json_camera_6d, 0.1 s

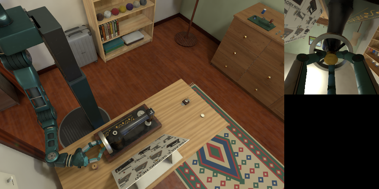R -228 277 904, 81 -47 34, -55 -82 16, 30, tips 0 -25 151, 19 11 151, -21 12 151. Base. Camera 1113, 3 -55 -84
{"arm": {"position": [-0.228, 0.277, 0.904], "rotation": [-0.200, 0.314, 0.928, -0.546, -0.822, 0.160], "gripper": 0.030, "thumb": [0.000, -0.025, 0.151], "index": [0.019, 0.011, 0.151], "middle": [-0.021, 0.012, 0.151]}, "base": [0.000, 0.000, 0.000]}

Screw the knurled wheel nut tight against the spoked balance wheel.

{"arm": {"position": [-0.229, 0.277, 0.904], "rotation": [-0.425, -0.086, 0.901, -0.398, -0.876, -0.271], "gripper": 0.015, "thumb": [0.000, -0.004, 0.141], "index": [-0.003, -0.002, 0.137], "middle": [0.004, -0.003, 0.136]}, "base": [0.000, 0.000, 0.000]}
